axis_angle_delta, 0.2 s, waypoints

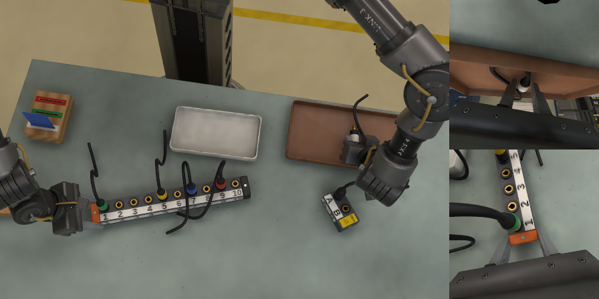R 538 -34 22, -23 44 -87, 89 45 0, 50. L 184 522 24, -62 -23 -75, 19 -97 14, 30. Base. Camera 763 353 1274, -35 -10 -93, -28 96 0

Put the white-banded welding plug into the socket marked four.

right position: 0.0 -0.1 0.0; rotation: 0.76 0.26 0.59 0.2; gripper: 4.0
left position: 0.0 0.0 0.2; rotation: 0.16 -0.27 -0.95 0.5; gripper: 0.0
base: 0.0 0.0 0.0
